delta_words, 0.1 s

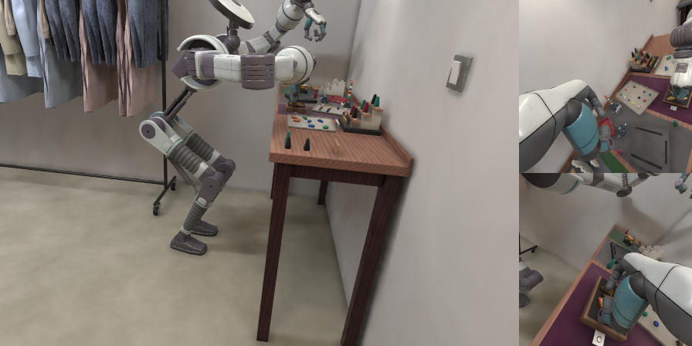R 197 356 1739, -1 100 8, 8 -8 99, 5, tips 24 41 128, 26 78 135, 9 54 92. L 301 75 2040, 0 100 0, -80 0 60, 8, tips 24 -38 133, 26 -79 135, 8 -54 93. Camera 1270, 3 39 92, 100 -9 0

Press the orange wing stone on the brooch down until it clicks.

R away 2 tipaway 1 tipleft 1 open 10t501490512i500500500m500500500 L right 3 down 1 tipaway 0 open 1t500499500i500500500m500499500
